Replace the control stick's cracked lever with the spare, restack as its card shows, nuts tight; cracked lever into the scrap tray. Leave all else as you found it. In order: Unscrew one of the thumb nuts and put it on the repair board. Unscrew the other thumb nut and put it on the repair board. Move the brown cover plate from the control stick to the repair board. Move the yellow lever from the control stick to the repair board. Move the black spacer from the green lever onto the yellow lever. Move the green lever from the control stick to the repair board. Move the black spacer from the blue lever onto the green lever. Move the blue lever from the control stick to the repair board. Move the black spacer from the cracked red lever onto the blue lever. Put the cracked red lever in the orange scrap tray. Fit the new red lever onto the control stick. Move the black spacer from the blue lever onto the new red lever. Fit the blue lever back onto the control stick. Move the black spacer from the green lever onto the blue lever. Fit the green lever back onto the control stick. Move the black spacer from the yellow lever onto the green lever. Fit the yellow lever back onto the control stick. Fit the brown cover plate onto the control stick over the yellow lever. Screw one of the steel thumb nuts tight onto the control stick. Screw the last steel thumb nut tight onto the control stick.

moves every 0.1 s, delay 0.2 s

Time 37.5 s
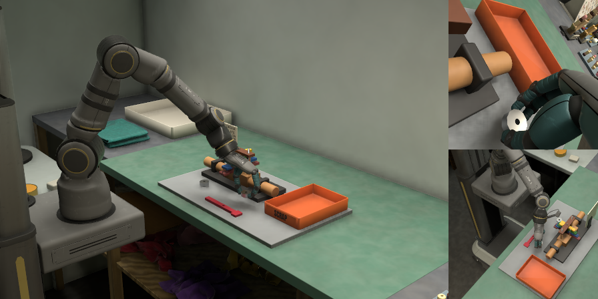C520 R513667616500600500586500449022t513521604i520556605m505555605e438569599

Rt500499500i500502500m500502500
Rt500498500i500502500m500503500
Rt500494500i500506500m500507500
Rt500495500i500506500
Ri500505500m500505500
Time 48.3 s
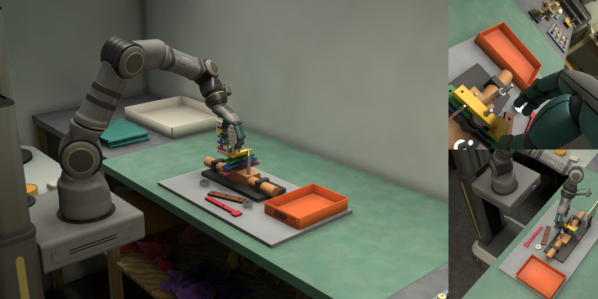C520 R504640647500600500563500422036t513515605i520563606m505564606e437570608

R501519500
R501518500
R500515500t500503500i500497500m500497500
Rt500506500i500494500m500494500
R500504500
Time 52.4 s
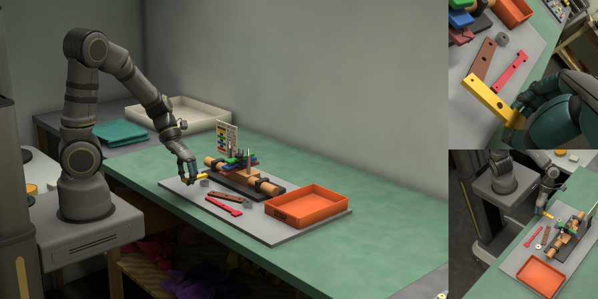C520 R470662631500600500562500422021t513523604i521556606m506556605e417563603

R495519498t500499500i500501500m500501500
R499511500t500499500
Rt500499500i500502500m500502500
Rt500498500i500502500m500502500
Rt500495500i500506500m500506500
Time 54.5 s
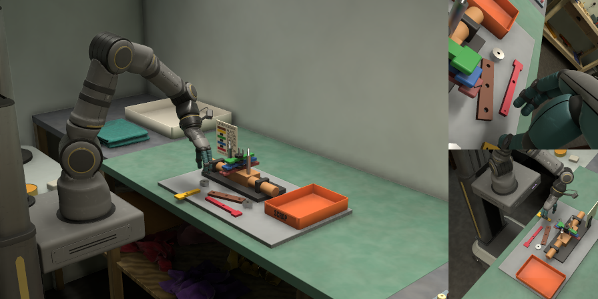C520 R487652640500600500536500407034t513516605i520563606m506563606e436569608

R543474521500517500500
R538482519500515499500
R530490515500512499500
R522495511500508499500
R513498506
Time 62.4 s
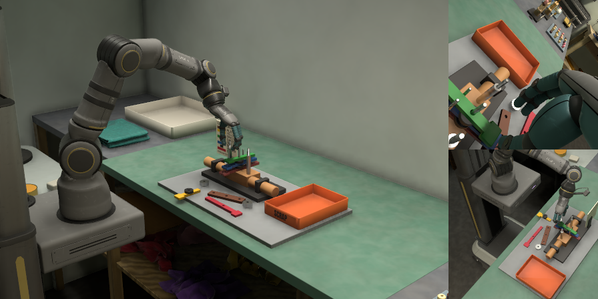C520 R502640645500600500563500422036t513515604i520563605m506563606e436569607

R499527501500505500500
R500528500
R500525500t500503500i500497500m500496500
Rt500505500i500495500m500494500
Rt500505500i500495500m500494500
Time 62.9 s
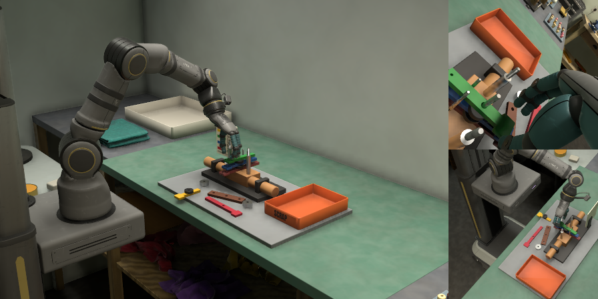C520 R501648646500600500557500418036t513515604i520563605m506563606e439571609

Rt500505500i500495500m500494500
Rt500504500i500495500m500494500
Rt500504500i500494500m500499499
Rt500504499i499498499m499496498
Rt501512497i499495498m499493497
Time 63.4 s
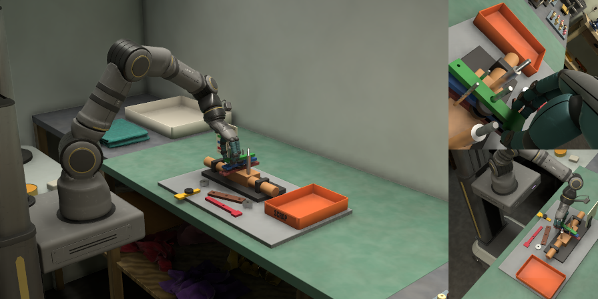C520 R502651646500600500557500418023t513521605i520557606m506556606e441572610

Rt501519494i498491497m499489496
Rt502519494i499490497
Rt502519494i499489497m500488496
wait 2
R501499499500496500500i498490497
R502498498500493500500
R502494497500493500500
R501489498
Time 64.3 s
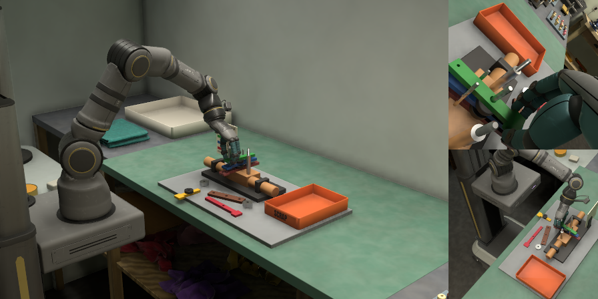C520 R502651646500600500558500418021t513522604i520556605m506555606e441572610

R501484499
R501479500
R501477500
R500476500
R500479500
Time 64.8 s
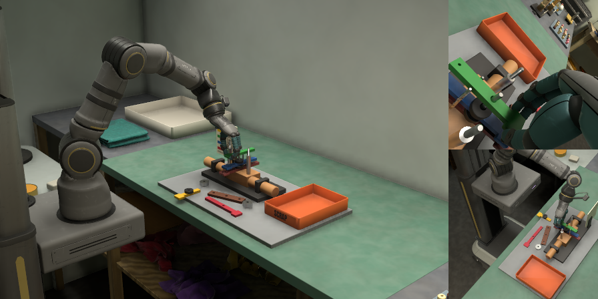C520 R502646646500600500563500422021t513522604i520555605m506555606e437569608

R500482499
hold
R500494500
hold
hold
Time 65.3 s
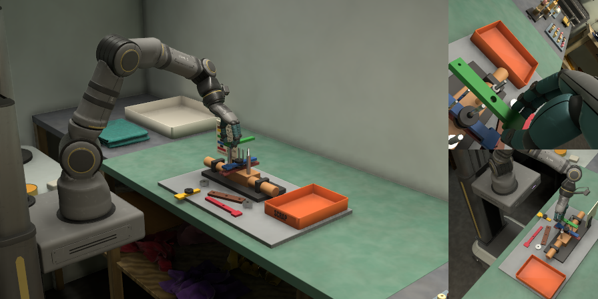C520 R502638646500600500562500422021t513522604i520555605m506555606e435568607

hold
R496499496
R490497491t500520493
R479497485500499500500
R469499481
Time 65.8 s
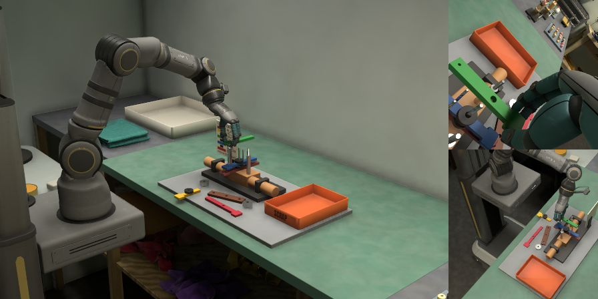C520 R501638645500600500563500422021t513522604i520555605m506555606e434568607

R459508481
R452517484
R450529491
R451537497500499501500
R453543502
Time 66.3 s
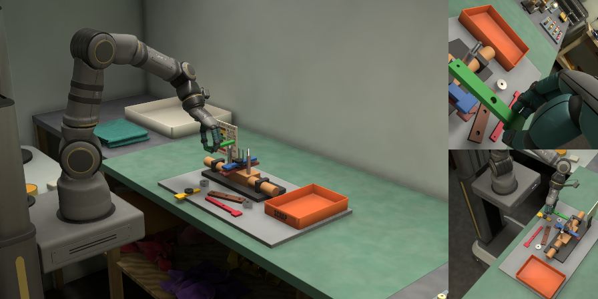C520 R484642638500600500563500423021t512522604i520555605m506555606e418563603

R455545504
R457545505
R459543505500499500500
R466539504e520505510
R475533503t502515496i499493498m499491497
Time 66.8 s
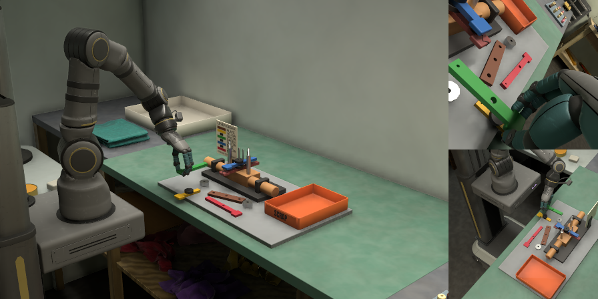C520 R466659639500600500564500423021t512522604i520555605m506555606e417563604

R486526501t501505499i500498499m500497499
R494519501t500499500i500501500m500501500
R498511500i500501500
R500506500t500499500i500502500m500502500
Rt500498500i500502500m500502500
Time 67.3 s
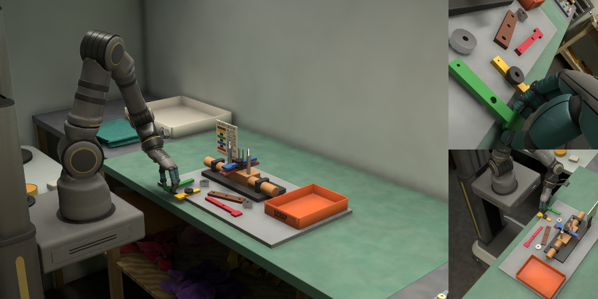C520 R458671640500600500565500424024t512520604i520557605m506557606e426566609

Rt500495500i500506500m500507499
Rt500494500
Rt500497500
Rm499501500
hold
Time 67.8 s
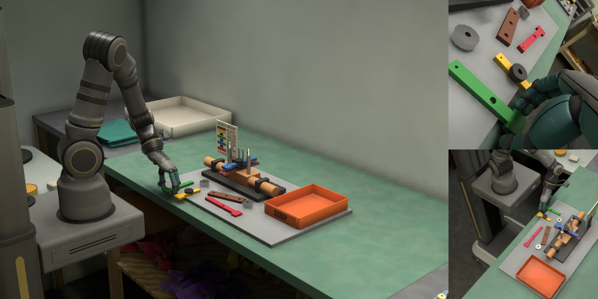C520 R458672640500600500565500424035t512515604i520562605m506563605e427566609

R501496500
R502490500
R507483501500502500500t500501500i500499500m500499500
R516479502500505500500
R528476503500510500500
R539473505500514500500
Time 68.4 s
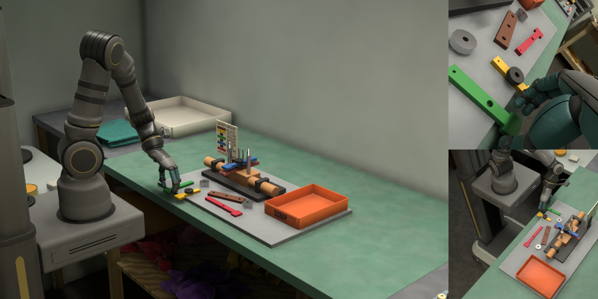C520 R459669641500600500564500423035t512516604i520563605m505563605e424565607

R548470506500517500500
R553467507500519500500
R556466506500520500500
R556466507500520500500
R556466507500520500500
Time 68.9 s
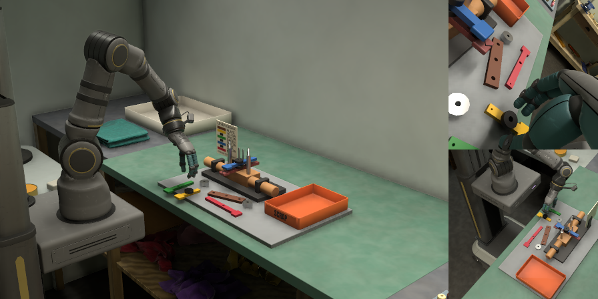C520 R476656643500600500545500411034t512516604i520562605m505563605e432567608

R556466507500520500500
R554470510500519499500e538528515
R549477513500517499500e537532519
R539486514500515499500
R528493514500511499500
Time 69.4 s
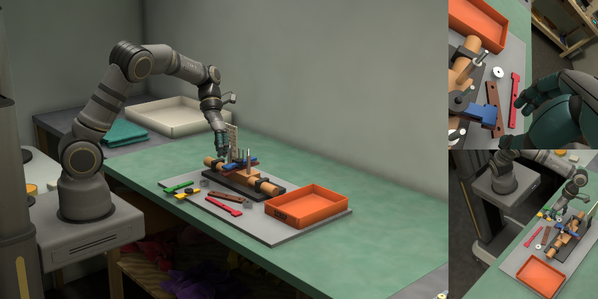C520 R497644646499600500521500402034t512516604i520562605m505563605e443574612

R518497510500507499500
hold
R503499502500501500500
hold
R500500500
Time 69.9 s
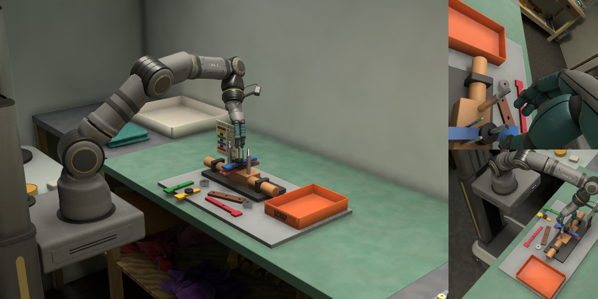C520 R509640651500600500505500400034t512516604i520562605m505563605e453585619

hold
R501501500
R501506500
R500513500
R500523500
R500530500
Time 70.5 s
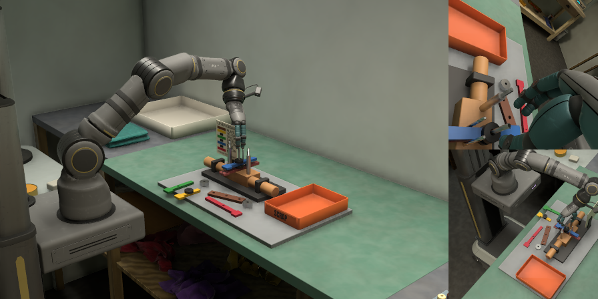C520 R509642651500600500505500400034t512516604i520562605m505563605e453586619

R500530500
R500524500t500502500i500498500m500497500
R500515500t500505500i500496500m500495500
R500508499i500496500m500495500
Rt500504500i500496500m500495500
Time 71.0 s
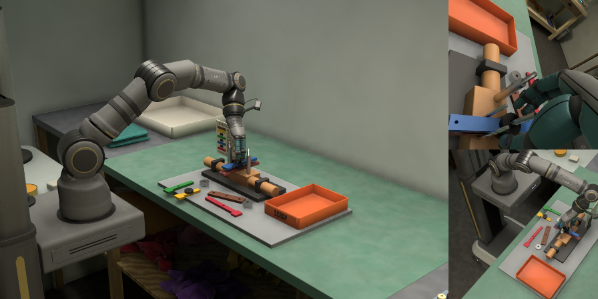C520 R509652651500600500505500400032t512517604i520561605m505561605e455587620

Rt500504500i500496500m500495500
Rt500504500i500496500m500495500
Rt500502500i500496500m500499500
Rt500499500i500495500
Rt500505499i500499500m500497499
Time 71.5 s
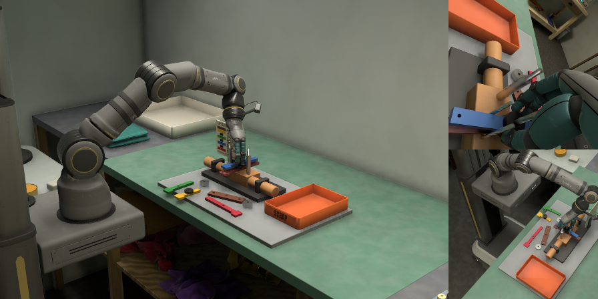C520 R509653651500600500505500400021t513522605i520555605m505555606e455588620

Rt501511498i499497499m500494498
R500499500t502516496i499495498m500492497
R500494500t502514496i499494498
R500487500t501514496i499492498m500491497
R501480500
